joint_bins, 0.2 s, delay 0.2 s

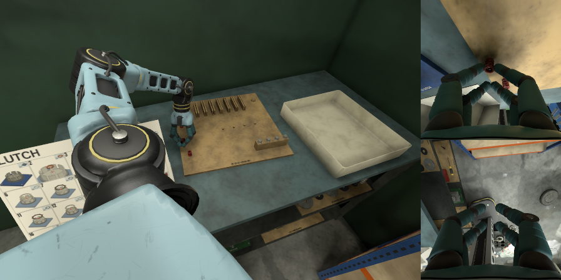R joints 93 64 -82 113 -85 99 -23, 434 -259 274, 0 0 -100, -30 -96 0, 15, tips 19 -16 131, 19 15 131, -19 16 131, -19 -16 131. L joints 77 92 -112 75 -68 73 -63, 270 566 41, -21 -27 -94, 78 -63 0, 14, tips 19 12 131, 19 -18 131, -19 -7 131, -19 7 131. Torso joints 742. Base. Head 58 49. Camera 94 68 640, 34 56 -75, 85 -52 0

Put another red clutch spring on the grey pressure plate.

128 128 128 128 128 128 128 34 128 128 128 128 128 128 128 128 128 128 128 128 128 128 128 128 128 128 128 0 128 123 126 128 135 125 128 135 124 128 122 124 128 128 128 128 128 128
